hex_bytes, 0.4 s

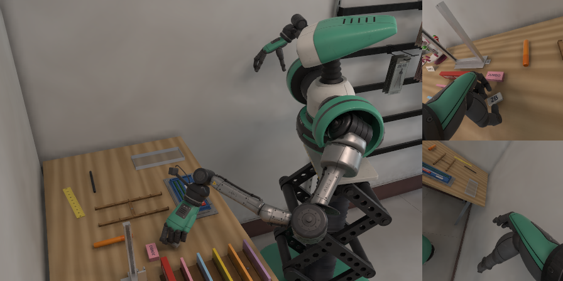R 257 583 1632, 0 100 0, -100 0 -3, 96, tips 15 -12 123, 21 106 124, 4 106 125, -13 107 122, -28 104 102. L -114 879 919, -15 98 11, 54 -1 84, 20, tips 17 -22 107, 17 -71 108, 7 -43 74, -10 -40 66, -21 -40 59. Base. Camera 901, 0 50 87, 100 -1 0

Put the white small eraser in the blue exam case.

8008008008008008000008008008008008008008008008008008008008008008007EC7E5869800800800C91800800800800800800800800800800800800800800800800800800
